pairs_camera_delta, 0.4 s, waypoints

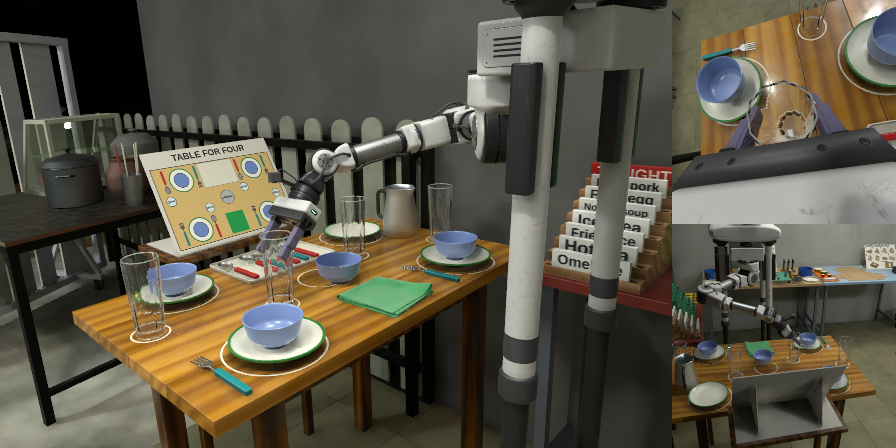R -135 56 1123, -46 84 -28, -70 -16 70, 67. Base. Camera 1216, -5 -96 -27

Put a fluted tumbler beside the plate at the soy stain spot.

position x=+1 y=+1 z=+1 rotation rx=+0.1 ry=+0.6 rz=+0.1 grip=+21 | base forward=+0 left=+0 turn_left=+0.0
